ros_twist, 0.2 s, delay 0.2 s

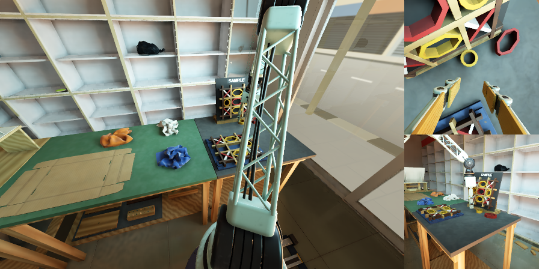R 400 -781 84, 5 -5 -100, -93 -37 -3, 65. Base. Camera 37 146 651, 52 -60 -61, -75 -66 0

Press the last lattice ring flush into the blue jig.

twist: {linear: {x: 0.062, y: -0.083, z: -0.004}, angular: {x: -0.11, y: 0.02, z: 0.70}}
gripper: {position: 0.065}
cmd_vel: {linear: {x: 0.000, y: 0.000}, angular: {z: 0.00}}
